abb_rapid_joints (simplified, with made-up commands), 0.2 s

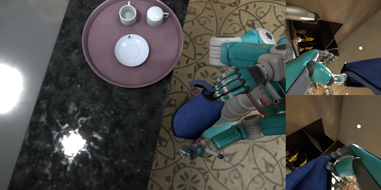R joints 127 8 -39 79 16 -96 35, 359 -62 1482, 89 -8 -46, 45 -5 89, 5, tips 10 24 81, 13 39 83, 2 40 84, -8 31 81, -18 33 72. L joints 25 -16 -3 78 150 -47 -19, 402 17 1139, -7 -47 88, -97 -17 -17, 38, tips 10 -8 82, 14 -55 83, 3 -57 83, -8 -58 80, -18 -59 72. Torso joints 417. Camera 544 -55 1995, -11 -18 -98, -85 52 0
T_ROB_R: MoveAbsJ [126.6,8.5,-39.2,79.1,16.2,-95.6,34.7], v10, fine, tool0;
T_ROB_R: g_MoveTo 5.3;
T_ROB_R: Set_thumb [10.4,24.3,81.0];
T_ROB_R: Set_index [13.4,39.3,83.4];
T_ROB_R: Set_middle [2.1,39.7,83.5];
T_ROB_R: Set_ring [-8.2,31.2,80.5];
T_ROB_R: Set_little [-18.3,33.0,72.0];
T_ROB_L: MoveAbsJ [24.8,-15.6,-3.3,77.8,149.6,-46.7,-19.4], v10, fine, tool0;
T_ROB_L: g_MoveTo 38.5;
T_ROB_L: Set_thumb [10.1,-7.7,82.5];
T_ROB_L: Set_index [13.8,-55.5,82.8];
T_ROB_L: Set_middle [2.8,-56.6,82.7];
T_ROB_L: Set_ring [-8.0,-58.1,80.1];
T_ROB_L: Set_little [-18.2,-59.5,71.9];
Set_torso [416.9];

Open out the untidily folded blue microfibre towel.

T_ROB_R: MoveAbsJ [126.5,8.5,-39.2,79.3,16.2,-95.6,34.7], v10, fine, tool0;
T_ROB_R: g_MoveTo 0.0;
T_ROB_R: Set_thumb [11.5,34.7,76.8];
T_ROB_R: Set_index [13.4,29.1,79.6];
T_ROB_R: Set_middle [2.7,34.1,80.6];
T_ROB_R: Set_ring [-8.2,31.0,80.5];
T_ROB_R: Set_little [-18.1,33.3,72.0];
T_ROB_L: MoveAbsJ [25.6,-16.3,-7.2,79.8,153.9,-42.7,-23.2], v150, fine, tool0;
T_ROB_L: g_MoveTo 43.6;
T_ROB_L: Set_thumb [10.1,-3.9,82.6];
T_ROB_L: Set_index [13.7,-57.6,82.9];
T_ROB_L: Set_middle [2.8,-57.6,82.7];
T_ROB_L: Set_ring [-8.0,-57.8,80.1];
T_ROB_L: Set_little [-18.1,-59.5,71.9];
